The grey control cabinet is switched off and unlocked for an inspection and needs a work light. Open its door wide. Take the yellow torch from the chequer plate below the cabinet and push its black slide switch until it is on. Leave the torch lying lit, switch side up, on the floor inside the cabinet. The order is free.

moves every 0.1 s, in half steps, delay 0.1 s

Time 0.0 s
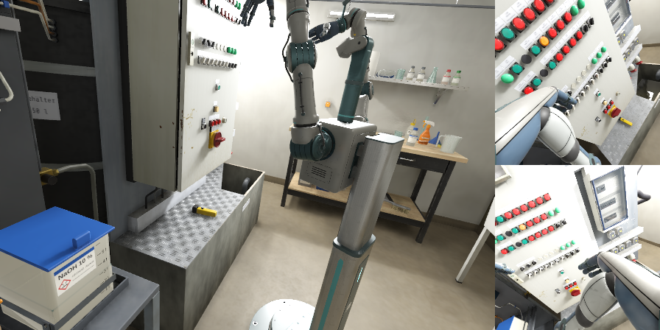C520 R569452569436552443439512578093t515490622i521603619m504605623r487605619l472601598e650504585 L506454522500600501579501439093t515510622i521397619m504395623r487394619l472398598e541482471

hold
E510498
E535494
E567488
E592483
E600482
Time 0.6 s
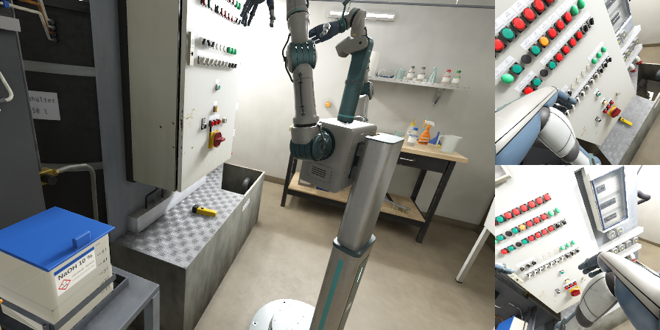C520 R569452569436552443439512579093t515490622i521603619m504605623r487605619l472601598e650504585 L506454522500600501579501439093t515510622i521397619m504395623r487394619l472398598e541482471

E587484
E557490
hold
hold
hold
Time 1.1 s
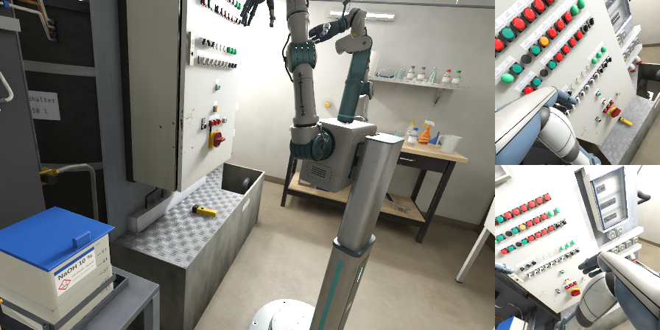C520 R569452569436552443439512579093t515490622i521603619m504605623r487605619l472601598e650504585 L506454522500600501579501439093t515510622i521397619m504395623r487394619l472398598e541482471

hold
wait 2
R479524511499498498500 L495506498498504505500t500495500i500504501m500505500r500505500l500503502
R455548523496496495500 L489510494495510513500t500488500i500511503m500512500r500512500l500508504e475502450
R439566530495494493500 L485514491495512519500t500488500m500512500r500512500l500509504e461508443
R434576530495492493500 L481516491494514522500t500489500m500512500r500511500l501508504e460512445
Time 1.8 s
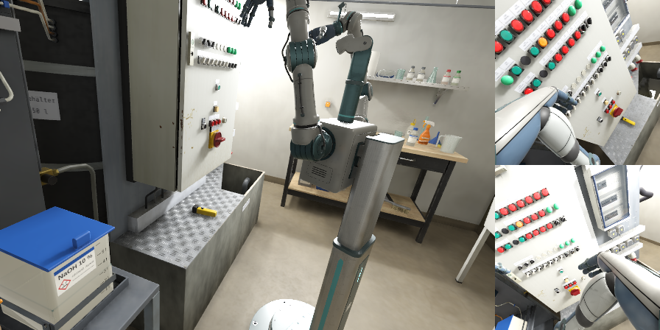C520 R563458572439552441438515577093t515490622i521603619m504605623r487605619l472601598e649508589 L504455521493600499576504435084t515502622i521404621m504403623r488403620l472404601e536483462

R436584529495490493500 L482516488493516525500t500488500i500511502m500512500r500511500l501506502e463514448
R440588527496490495500 L486518488493516525500t500489500i500511501m500512500r500511500l500505502e462518451
R445590523496490495500 L486518488493518525500t500492500m500505500r500504500l500507502e457522459
R446594520496490495500 L482518488493518525500t500495500i500503500m500504500r500504500l500506502e454526467
R446596516496490495500 L479520487493516525500t500499500i500499500m500501500r500503500l500505502e455528471
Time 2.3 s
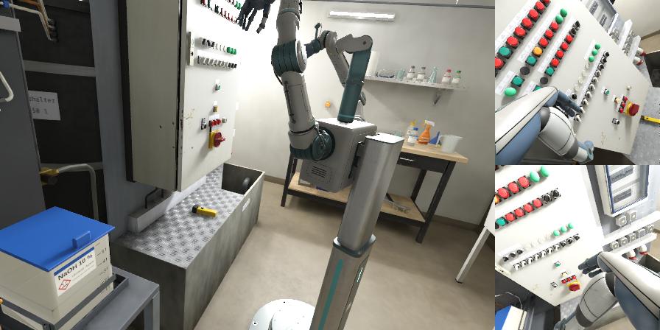C520 R546482579448553433432521570093t515490622i521603619m504605623r487605619l472601598e647519597 L499460518470595495563516424054t515487622i521418623m504418623r488416620l472414605e525488450

R451596512496490495500 L480520489492516523500t500498499i500504500m500504499e456530477
R456598508497488497500 L484518487492516523500t500501500i500503500m500501500e456532482
R459602506496488500500 L486518486493516525500t500494499i500504500m500503500e459534480
R462604503496488500500 L484518487493516525500t501482497i500508500m500505500e463534479
R465602499496486500500 L482520488493516525500t500497500i500501500m500501500
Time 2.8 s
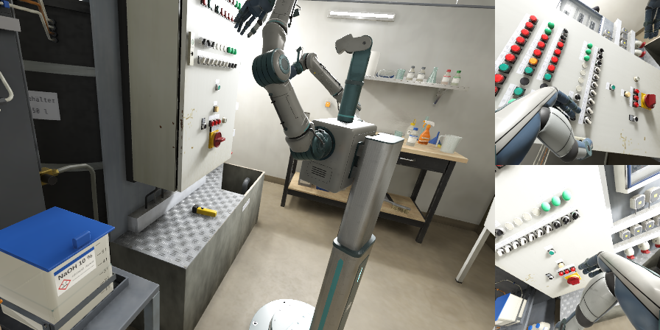C520 R533510581457551426425526561093t515490622i521603619m504605623r487605619l472601598e645530602 L493465515447585495546523414046t515483622i521421623m504422623r488419620l472418606e513497444

R470604495496486500500 L481520486492516523500t500506501i500497500m500497500
R473606492496488502500e494544511 L481520486492516523500i500495500
R476604488497488503500e496548510 L482520488493516525500
R479604487495486504500 L482520488493516525500
R480608484495486504500 L481520486492516523500
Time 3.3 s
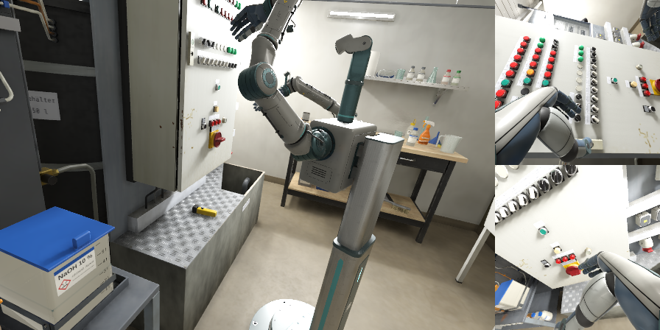C520 R525538579466548419418527550093t515490622i521603619m504605623r487605619l472601598e644542605 L487470511428570499526526407049t515484622i521420623m504420623r488419620l472418606e505508437

R483608481496488506500 L481520486492516523500
R487606479497488508500e495544504 L481520486493516525500
R488606477497488508500e494550502 L481520486493516525500e489526485
R490606476497490508500e494550500 L481522486492516523500e487546473
R493606477499492509500e495550498 L481522486493516525500e492548466
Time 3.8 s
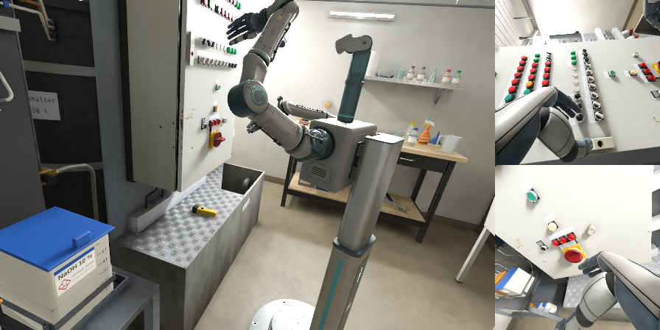C520 R521568574473543414411523539093t515490622i521603619m504605623r487605619l472602598e643555605 L482474508415552507506522403050t515485622i521420623m504420623r488419620l472418606e500520430

R494604476500492511500e498552496 L479520487493516525500
R496604474500492511500e493554494 L481520486492516523500
R496606476500496511500 L480522484492516523500
R499608477502498510500 L477522486493516525500
R502608478502498510500 L473520487493516525500
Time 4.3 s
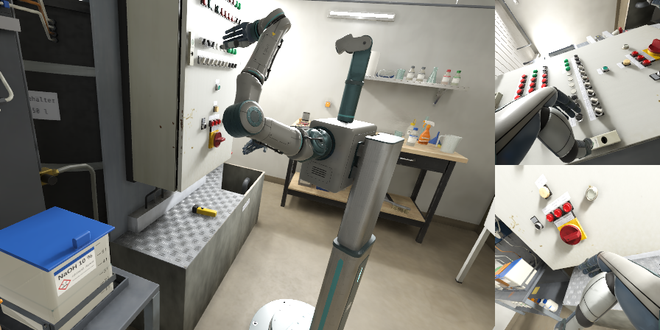C520 R520597567475540412407514533093t515490622i521603619m504605623r487605619l472602598e642569604 L476480504407531517486514402050t515485622i521420623m504420623r488419620l472418606e500533420

R502604478504498509500e496564480 L468520490493516525500
R504608479506500508500 L455522495492516523500
R504606479506502508500 L442520500492516523500
R507606480505502507500 L436514507494512518500
R510606478507504506500 L436510512496508510500
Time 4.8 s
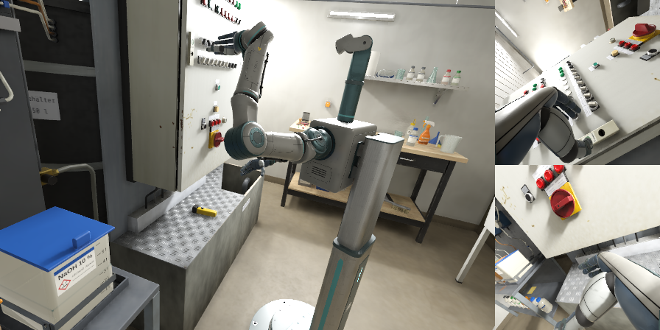C520 R521627561472541413406504533093t515490622i521603619m504605623r487605619l472602598e641586597 L463484503405512530470503405050t515485622i521420623m504420623r488419620l472418606e503543414

R515606479508506503500e507562460 L447504513498504505500
R519604477507504501500 L464500513
R524602475507504501500 L482500508
R526600474507506501500
R530600472506506500500
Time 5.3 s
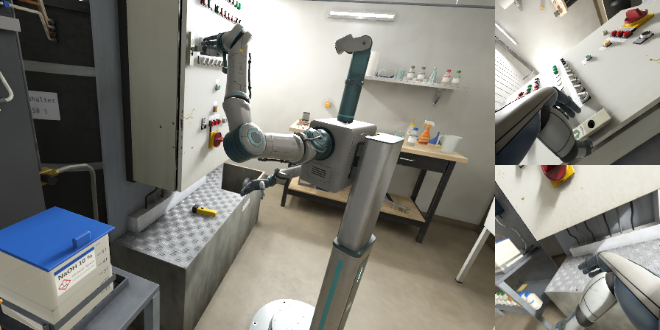C520 R525653556468545417407500536093t515490622i521603619m504605623r487605619l472602598e642599588 L453485506406509532468500405050t515485622i521420623m504420623r488419620l472418606e502543415

R533598471507506497500
R537594469507506495500
R542596465506504493500e515538442
R546590464506504493500
R549586462506504493500
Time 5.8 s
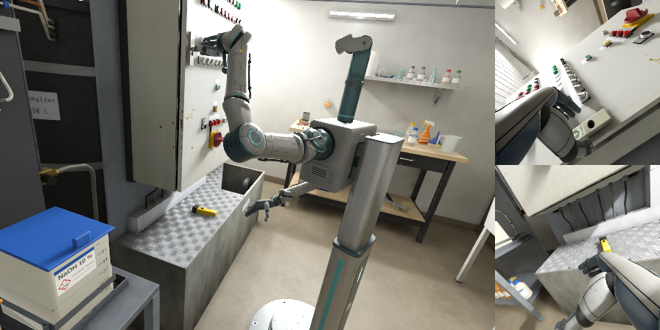C520 R535683547465551422409501541093t515490622i521603619m504605623r487605619l472602598e646613570 L453485506406509532468500405050t515485622i521420623m504420623r488419620l472418606e502543415

R550582460506504493500
R551576457505504491500
R544560464503504492500
R536546472502502495500
R521526483
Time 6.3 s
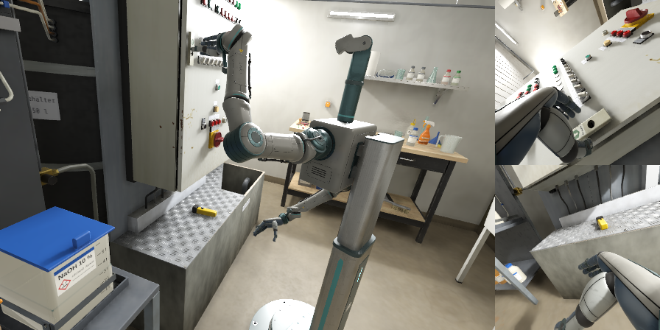C520 R548702537466556425411505545093t515490622i521603619m504605623r487605619l472602598e649617559 L453485506406509532468500405050t515485622i521420623m504420623r488419620l472418606e502543415

R505508496501500497500
hold
hold
R500498500
hold
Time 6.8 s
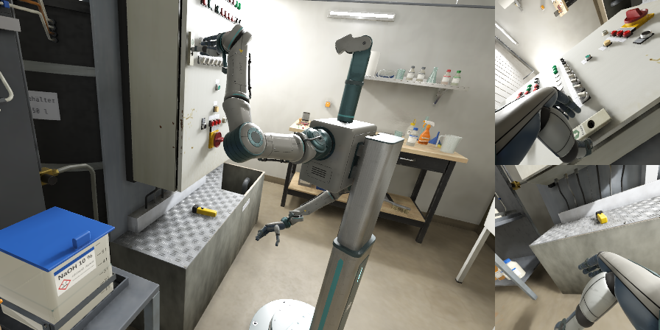C520 R550706535467558425411506545093t515490622i521603619m504605623r487605619l472602598e649618557 L453485506406509532468500405050t515485622i521420623m504420623r488419620l472418606e502543415

L498500501t500497500i500503500m500503500r500503500l500503501
L494500502
L491500504
L491500504t500496500i500499500
L491500504t500491499i500501500m500502500
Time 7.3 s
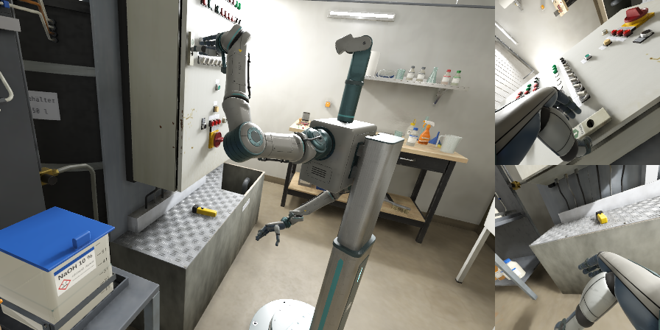C520 R550706535467558425411506545093t515490622i521603619m504605623r487605619l472602598e649618557 L452485507406509532468500405044t515482622i521423623m504423623r488422620l472421607e502543415

L491498504t500501500i500502500m500501500
L491498504i500501500m500499500
L491500504m500499500
L491500504
L491500504
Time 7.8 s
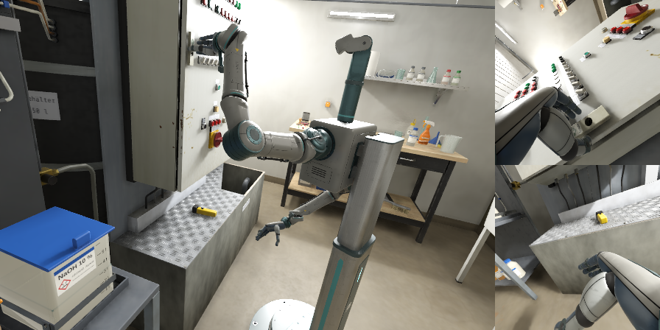C520 R550706535467558425411506545093t515490622i521603619m504605623r487605619l472602598e649618557 L449485508406509532468500405044t515482622i521423623m504423623r488422620l472421607e501542416

L489500505
L488500503
L490502502
L500500500
hold
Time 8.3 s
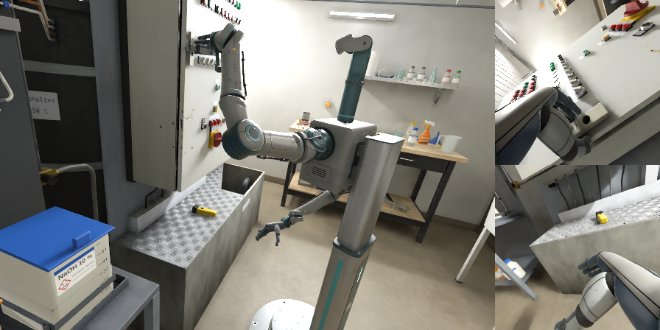C520 R550706535467558425411506545093t515490622i521603619m504605623r487605619l472602598e649618557 L447485508406509532468500405044t515482622i521423623m504423623r488422620l472421607e501541417

hold
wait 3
Lt500498500i500503500m500501500r500502500l500501500
Lt500488500i500515499m500512500r500513500l500512501
L500502500t500488500l500512501
Lt500488500i500513499m500512500r500514499l500514500
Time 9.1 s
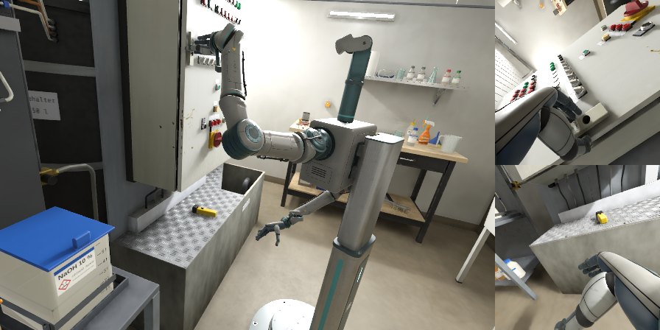C520 R550706535467558425411506545093t515490622i521603619m504605623r487605619l472602598e649618557 L447485508406509532468500405031t515476622i521431623m504429623r488430620l472427608e501541417

Lt500495500i500501500m500502500r500503499l500506500
L497500497500500500500t501491497i500505499m500501499r500503499
Lt502478491i499511497m500504498r500504499
Lt503470485i499519494m500509496r501506498
Lt503472486
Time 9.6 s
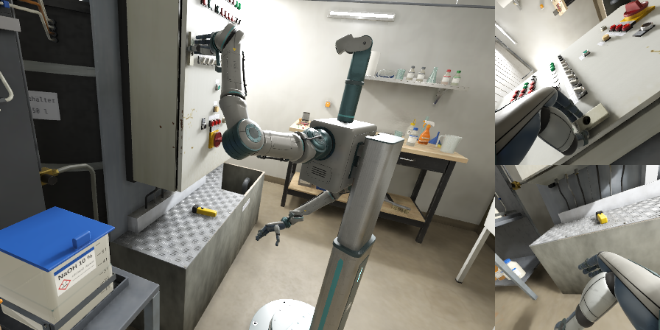C520 R550706535467558425411506545093t515490622i521603619m504605623r487605619l472602598e649618557 L447485509406509532468500405022t515470622i521434623m504433623r487434620l472436608e501541417

L499500498t503470486i499521494m501511496l500503500
hold
Lr500505499
hold
hold
L505500496
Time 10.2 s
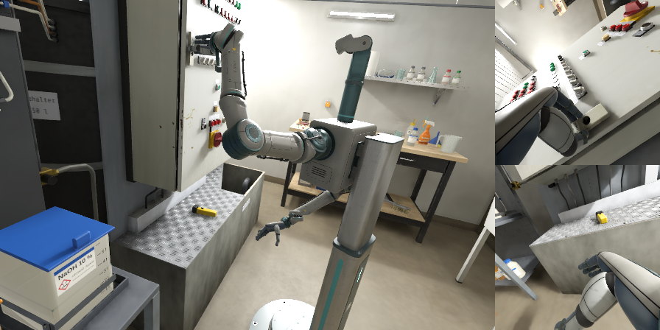C520 R550706535467558425411506545093t515490622i521603619m504605623r487605619l472602598e649618557 L447485509406509532467500405021t515470621i521434623m505434622r487434620l472439608e501541417

L513500495500498500500
L518500492500496500500
L527500491500494500500
L538498488501494502500
L550498486501494502500
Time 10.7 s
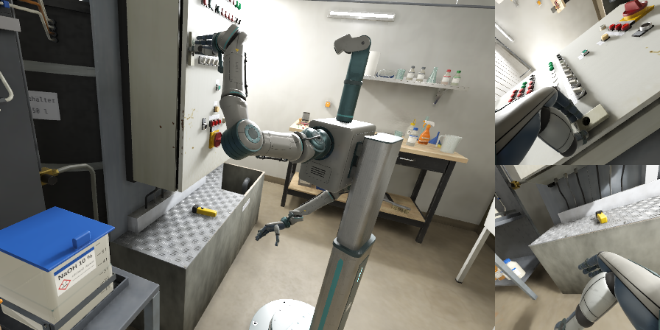C520 R550706535467558425411507545093t515490622i521603619m504605623r487605619l472602598e649618557 L450485508405509529471500404021t514470622i520434623m505434623r487434620l472439608e501542416

L558498484500492500500
L559498486500488500500
L566498488502486499500
L580500488502484499500
L595498489500482500500
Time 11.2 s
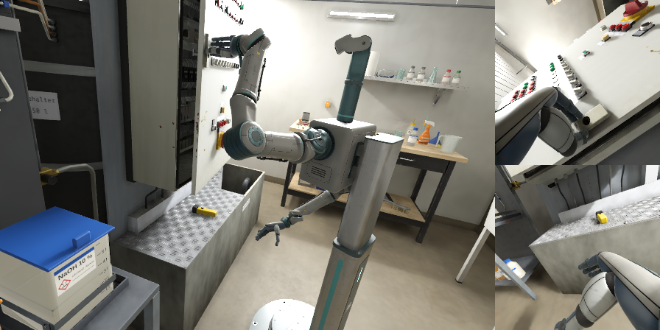C520 R550706535467558425411507545093t515490622i521603619m504605623r487605619l472602598e649618557 L467485505402509518482500402021t514470622i520434623m505434623r487434620l472439608e502541415

L603498492500480500500
L605498497500478500500
L602500501500478500500
L593500505502480499500
L586498508502482499500
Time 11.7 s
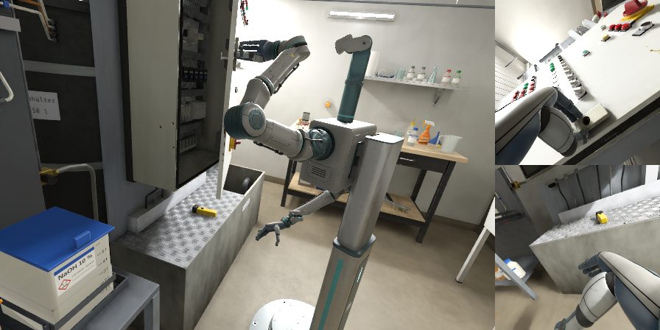C520 R550706535467558425411507545093t515490622i521603619m504605623r487605619l472602598e649618557 L495485504400508499501500400021t515470622i520435623m505434623r487434620l472439608e501526423

L574498506500484500500t505470486m499510497r501506498
L564500508499486498500e519436535
L548500506501488497500e515450535
L536500504502492499500e515462526
L520500502
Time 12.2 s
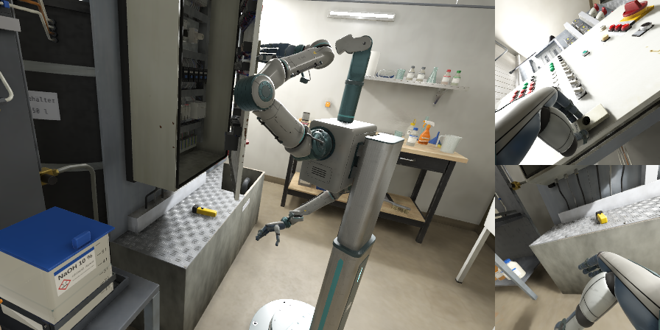C520 R550706535467558425411506545093t515490622i521603619m504605623r487605619l472602598e649618557 L511485506401509487513500401021t515470622i520435623m503434623r488434619l472439608e506510432

L506500500500498500500
Lr500505499
hold
L498500496502500499500t504471488i500519495m501509497
Lt502486495i500509498m500504498r500502499
Lt500501500i499500500m499500500r501500500
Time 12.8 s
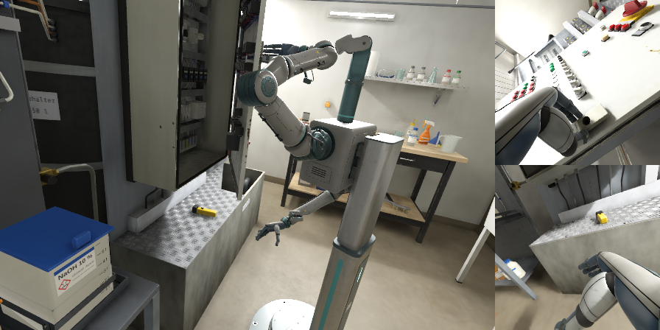C520 R550706535467558425411506545093t515490622i521603619m504605623r487605619l472602598e649618557 L512485506401509486514500401022t515470622i521434623m504434623r487434620l472439608e507508432

Lt500502500i499498500m500498500r500498500l500497500
Lt500504500i500496500m500496500r500496500l500495500
Lt500512500i500489500m501491500r500489499l499484499
Lt500513500i501486499m500487499r500489500l500486499
L498500501t500509500i501492500m500492500l500487499
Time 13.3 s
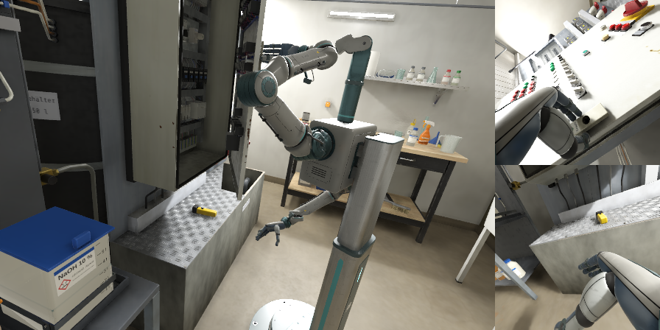C520 R550706535467558425411506545093t515490622i521603619m504605623r487605619l472602598e649618557 L512485506401509486514500401043t515481622i520423623m504424623r488423619l472426607e507509432

Lt500503500i501498500m500497500r500497500l501494499
Li500502500
L500500500t500499500m501501500
L514502498
L534506494m500501500
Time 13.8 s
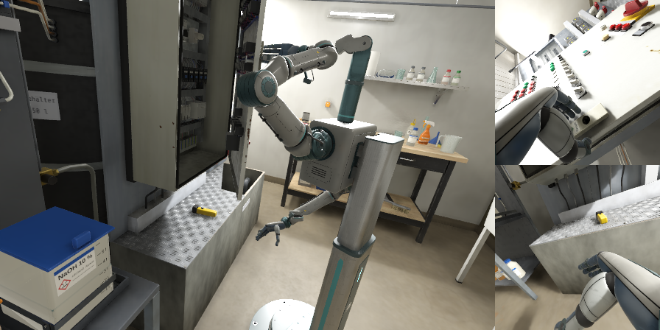C520 R550706535467558425411507545093t515490622i521603619m504605623r487605619l472602598e649618557 L513485506401509486514500401047t515484622i521422623m504421623r488420619l473420606e508508432

L544514475500508496500e509498485
L533522445500518489500e486538467
L515528422499526483500e477570449
L502530417499528481500e477586445
L494532424499528481500e483596444
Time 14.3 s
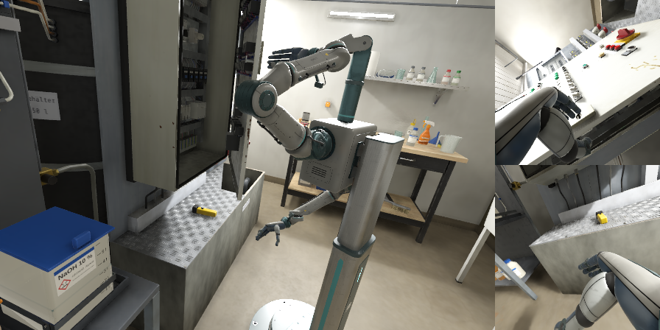C520 R550706535467558425411506545093t515490622i521603619m504605623r487605619l472602598e649618557 L521491492402519504495499400047t515483622i521422623m504422623r488420619l473420606e505520422

L485532439496528480500
L473532451496528480500
L459532463494528481500
L448534474492528482500
L440536486492528480500
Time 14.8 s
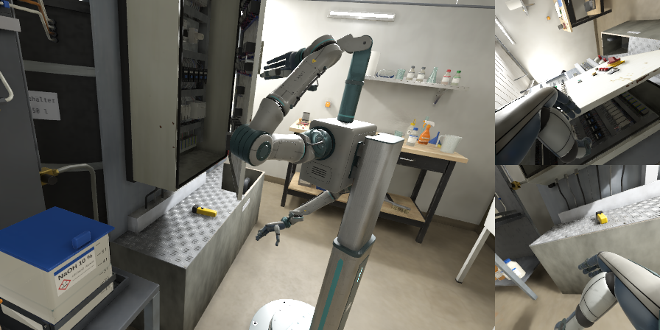C520 R550706535467558425411506545093t515490622i521603619m504605623r487605619l472602598e649618557 L513501480411536529468498405047t515483622i521422623m504422623r488420619l473420606e508547408

L438534491492528482500
L436534492490528482500
L436534496490528482500
L436534503490528482500
L440534518490528482500
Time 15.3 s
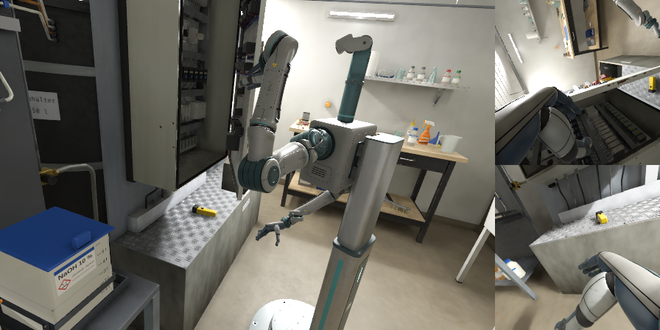C520 R550706535467558425411506545093t515490622i521603619m504605623r487605619l472602598e649618557 L496512479430554547443499418047t515483622i521422623m504422623r488420619l473420606e514560403

L446532536489526483500
L450526556487524484500
L457522574488522486500
L469518576489520489500
L477514564491514493500
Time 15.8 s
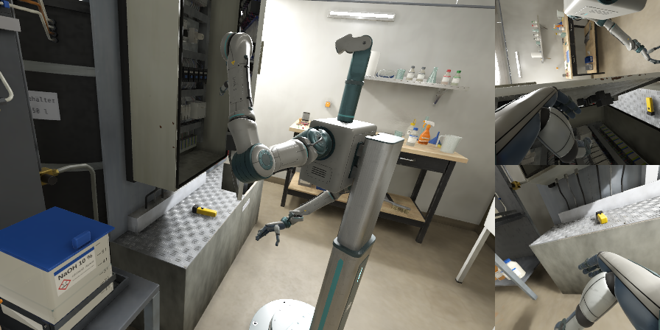C520 R550706535467558425411506545093t515490622i521603619m504605623r487605619l472602598e649618557 L484519495451568554426500433047t515483622i521422623m504422623r488420619l473420606e507552408

L486508540494508496500
L496502517
hold
hold
L504500498502502499500t500502500i500498500m500498500r500499500l500498500
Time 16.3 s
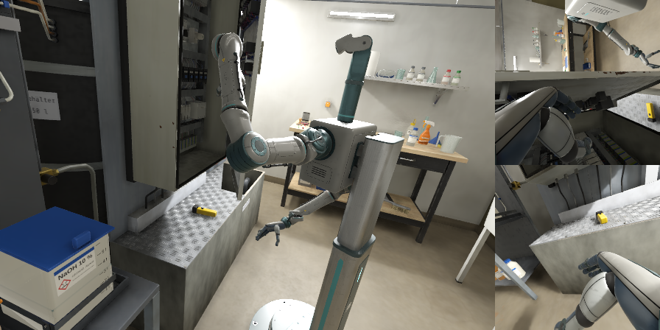C520 R550706535467558425411506545093t515490622i521603619m504605623r487605619l472602598e649618557 L482520501454571554423500436047t515483622i521422623m504422623r488420619l473420606e505548411

L518500501500506500500t500513500i500487499m500486500r500487500l500488497
L533500501500512500500t500523500i500476496m500475500r500475500l499480493
L540500503500514500500t501520501i500479496m500477500r500477500
L545500505500516500500t500515499
L553500508500520500500t500507500l500496498
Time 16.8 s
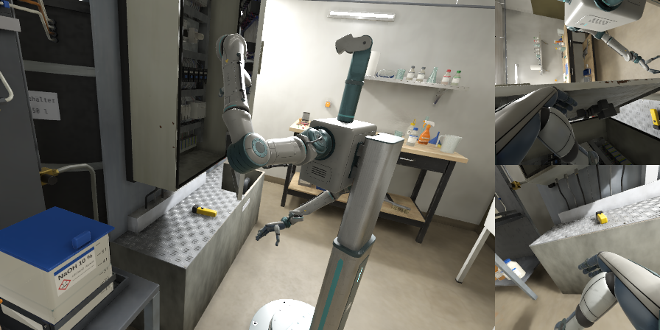C520 R550706535467558425411507545093t515490622i521603619m504605623r487605619l472602598e649618557 L490520502461571559417500444093t515507623i520399620m503397623r488395620l472400599e505549410

L570498512500522500500i501497499
L585498517500526500500t500501500i501497499
L595498521500530500500
L598498526500532500500m501498499
L598498533501532502500i500500501
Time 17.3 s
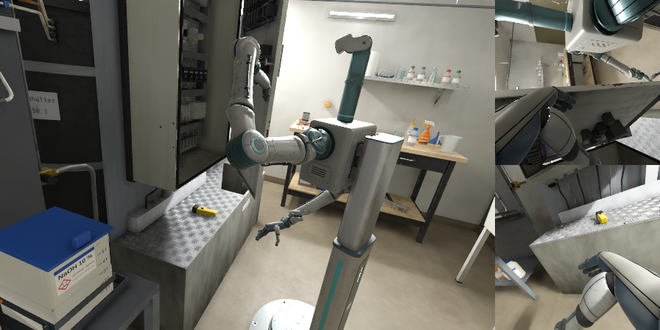C520 R550706535467558425411507545093t515490622i521603619m504605623r487605619l472602598e649618557 L513520507476571566406500466093t515510622i521395618m503396623r488394620l472398598e504546412

L597500540502532499500
L596500542502532499500m502497499
L593500546502530499500
L592500550500528500500
L588500556503524501500
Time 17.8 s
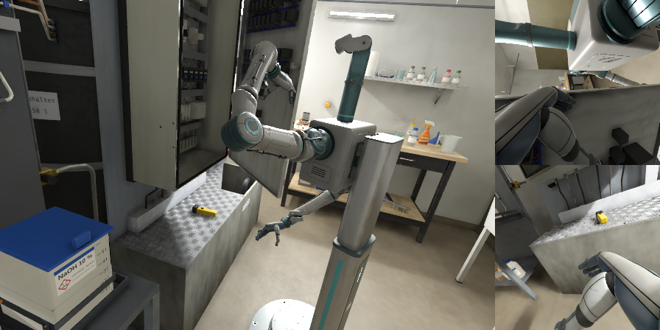C520 R550706535467558425411507545093t515490622i521603619m504605623r487605619l472602598e649618557 L539520521495571570400500493093t515510622i521396619m504396623r488396620l472398598e499534422

L587500563503522501500r500499499
L580500568502522499500m499500500
L576500572502520499500m499501500r499495498e488448585
L573500576502516499500
L571500577502514499500r499494498
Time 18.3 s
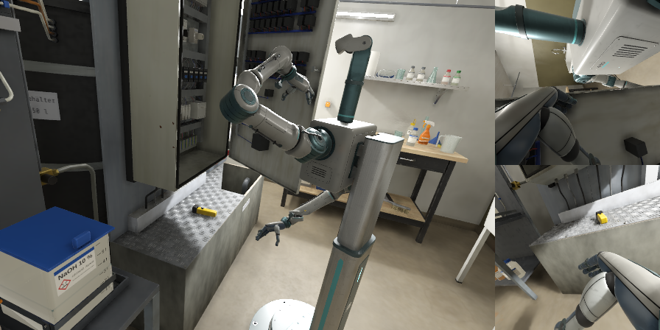C520 R550706535467558425411507545093t515490622i521603619m504605623r487605619l472602598e649618557 L561520540508571570401500512093t515510622i521396619m504394622r488396620l472398598e496518444

L570498579502512499500
L569500582500510500500
L564500586500506500500
L560500588502504499500
L557500589r498499499
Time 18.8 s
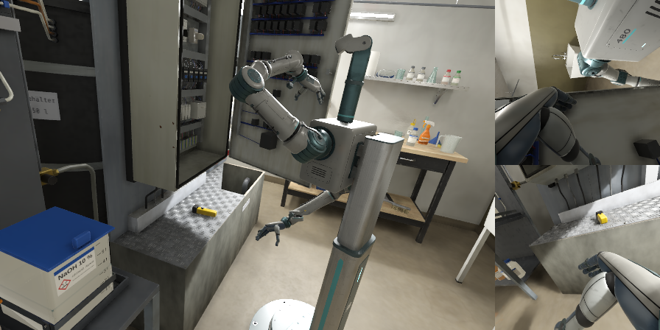C520 R550706535467558425411506545093t515490622i521603619m504605623r487605619l472602598e649618557 L578520560514571569402500520093t515510622i521396619m504394622r489393619l472398598e500508465

L553500591r498499500
L548500595r498501501
L544500596502496499500
L541500598502494499500
L537500595502492499500r498503501
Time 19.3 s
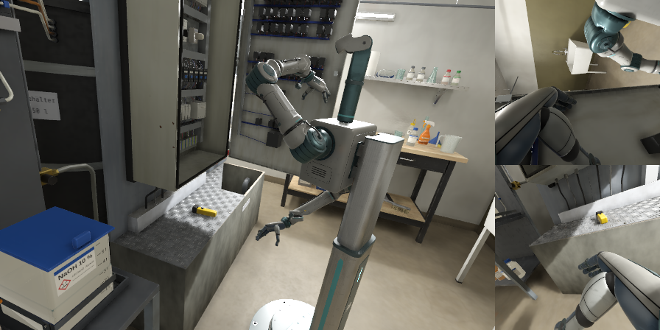C520 R550706535467558425411506545093t515490622i521603619m504605623r487605619l472602598e649618557 L592520589513571569402500519093t515510622i521396619m504394622r488392619l472398598e516503494

L531500589502490499500r499503501
L525500585503488501500r500501500
L519500577501488502500r500501500
L516498569500488500500r501501500
L512498560502488499500
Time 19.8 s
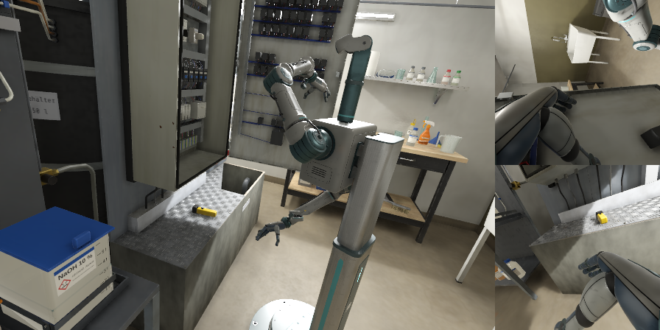C520 R550706535467558425411506545093t515490622i521603619m504605623r487605619l472602598e649618557 L599520611506571570400500509093t515510622i521396619m504394622r487394619l472398598e533504510

L507500549502490499500
L505498539502492499500
L503498529502494499500e523514519
Le504518516
L501500502e492520512
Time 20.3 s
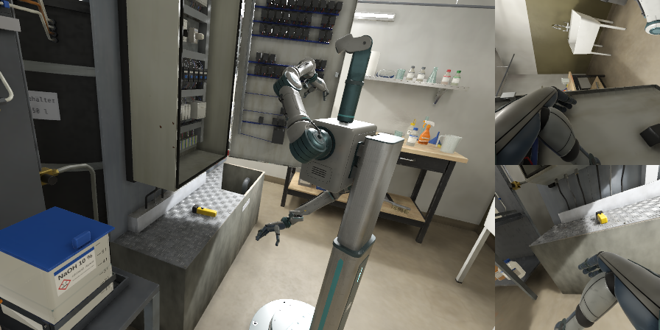C520 R550706535467558425411506545093t515490622i521603619m504605623r487605619l472602598e649618557 L600520621502571570400500503093t515510622i521396619m504394622r488395619l472398598e541507515

Le488520512
L500498500e490520513
L500500506500498500500e500516511
L500500511500496500500e508508508
L497502493501494502500
